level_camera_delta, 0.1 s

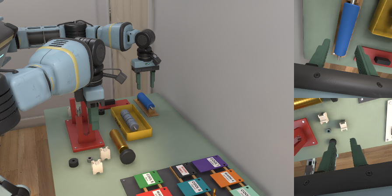R -152 408 738, 0 100 0, 36 0 -93, 29. L -6 480 1201, 0 100 -1, -93 0 -36, 51. Base. Camera 1381, 0 41 91, 100 0 0

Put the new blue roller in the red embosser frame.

R500500500 L499510499500500500500 B500500500
